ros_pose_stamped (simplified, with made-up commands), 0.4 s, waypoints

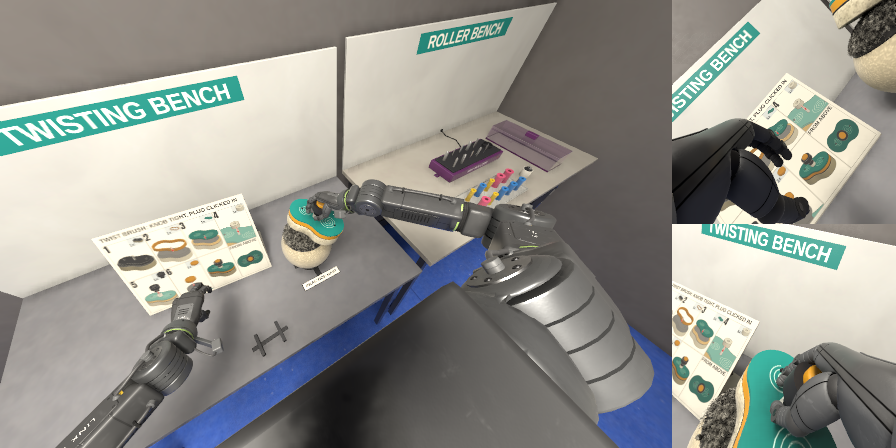R 515 -208 278, 16 47 -87, 97 10 23, 17, tips 12 33 101, 18 63 105, 4 60 103, -11 66 102, -23 70 92. L 468 149 192, 43 -7 -90, -84 32 -43, 41, tips 12 -12 104, 20 -66 106, 5 -67 105, -8 -34 55, -18 -33 50. Base. Head -31 52. Camera 114 -39 790, 53 -32 -79, -52 -85 0
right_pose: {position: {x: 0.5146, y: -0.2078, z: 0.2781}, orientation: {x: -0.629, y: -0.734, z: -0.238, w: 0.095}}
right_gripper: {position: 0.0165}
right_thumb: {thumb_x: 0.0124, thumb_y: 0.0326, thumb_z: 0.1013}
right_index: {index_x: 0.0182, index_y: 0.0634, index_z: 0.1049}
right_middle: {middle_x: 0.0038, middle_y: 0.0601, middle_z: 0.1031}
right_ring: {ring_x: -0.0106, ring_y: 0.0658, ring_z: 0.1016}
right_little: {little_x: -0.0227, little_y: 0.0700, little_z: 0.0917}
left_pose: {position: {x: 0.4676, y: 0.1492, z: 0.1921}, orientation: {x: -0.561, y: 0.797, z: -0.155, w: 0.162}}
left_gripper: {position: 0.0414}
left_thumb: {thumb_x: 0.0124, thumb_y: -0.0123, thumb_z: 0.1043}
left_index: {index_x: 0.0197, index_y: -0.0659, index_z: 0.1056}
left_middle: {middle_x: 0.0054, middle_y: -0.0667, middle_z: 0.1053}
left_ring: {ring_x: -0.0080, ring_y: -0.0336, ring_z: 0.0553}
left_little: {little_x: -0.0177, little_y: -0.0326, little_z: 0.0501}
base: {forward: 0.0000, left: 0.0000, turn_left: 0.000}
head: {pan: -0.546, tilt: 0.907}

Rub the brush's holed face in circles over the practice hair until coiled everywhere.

right_pose: {position: {x: 0.5193, y: -0.2476, z: 0.2602}, orientation: {x: -0.635, y: -0.727, z: -0.233, w: 0.118}}
right_gripper: {position: 0.0020}
right_thumb: {thumb_x: 0.0148, thumb_y: 0.0573, thumb_z: 0.0897}
right_index: {index_x: 0.0180, index_y: 0.0579, index_z: 0.1047}
right_middle: {middle_x: 0.0041, middle_y: 0.0528, middle_z: 0.1014}
right_ring: {ring_x: -0.0107, ring_y: 0.0632, ring_z: 0.1011}
left_pose: {position: {x: 0.4693, y: 0.1492, z: 0.1912}, orientation: {x: -0.561, y: 0.797, z: -0.155, w: 0.161}}
left_gripper: {position: 0.0415}
left_index: {index_x: 0.0197, index_y: -0.0661, index_z: 0.1056}
left_middle: {middle_x: 0.0049, middle_y: -0.0668, middle_z: 0.1052}
left_ring: {ring_x: -0.0080, ring_y: -0.0337, ring_z: 0.0554}
left_little: {little_x: -0.0172, little_y: -0.0327, little_z: 0.0495}
base: {forward: 0.0001, left: 0.0000, turn_left: 0.000}
head: {pan: -0.545, tilt: 0.907}
